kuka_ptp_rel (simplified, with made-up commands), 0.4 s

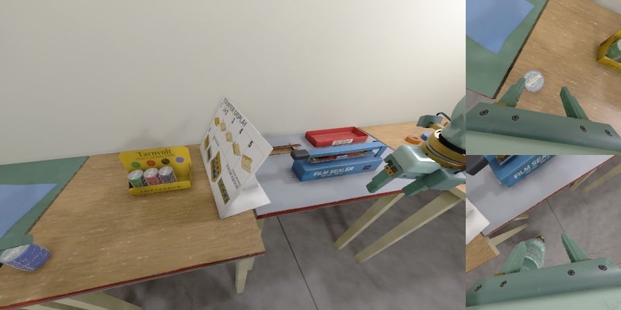R joints 122 87 -97 130 134 -118 -88, 368 -386 1072, 17 -3 -98, -17 -99 0, 70. L joints 113 124 -108 139 81 -77 -118, 321 502 985, 53 19 -82, 33 -94 0, 70. Torso joints 317. Base. Camera 159 -4 1363, 77 -4 -64, -5 -100 0

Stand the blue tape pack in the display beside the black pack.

R: PTP_REL {A1 0.07, A2 0.13, A3 0.06, A4 0.18, A5 0.10, A6 -0.11, A7 0.11}
L: PTP_REL {A1 -0.73, A2 5.28, A3 1.68, A4 -0.92, A5 3.08, A6 2.21, A7 -9.04}
